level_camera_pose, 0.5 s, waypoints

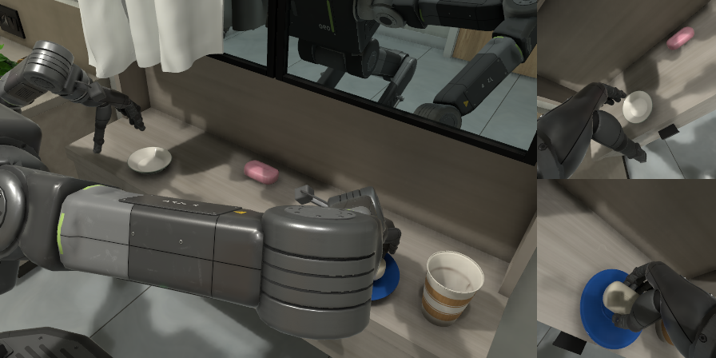R 187 644 592, 0 100 0, 59 0 81, 50, tips 15 13 124, 21 77 125, 4 77 125, -13 77 121, -28 90 109. L -315 552 857, 0 100 0, -58 0 -81, 96, tips 15 12 123, 21 -106 124, 4 -106 125, -13 -107 122, -28 -104 102. Camera 688, 1 61 79, 100 -2 0
R547661398500600500559500581050t500500500i500500500m500500500r500500500l500500500 L421638464500600500442500419096t500500500i500500500m500500500r500500500l500500500

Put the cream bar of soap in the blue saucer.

R547661398500600500559500581035t500515498i500491499m500495499r500498500 L421638464500600500441500419096
